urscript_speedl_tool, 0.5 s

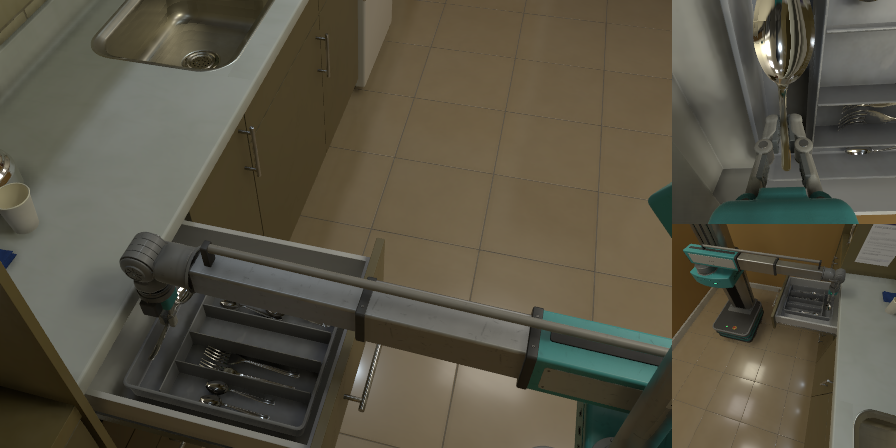R -361 1133 766, 0 100 0, 96 0 -27, 7. Camera 1210, -2 75 66, 100 3 0

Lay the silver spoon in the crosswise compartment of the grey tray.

speedl(in_tool([0.000, 0.000, 0.056, 0.00, 0.00, 0.00]), a=5)
rq_move(255)
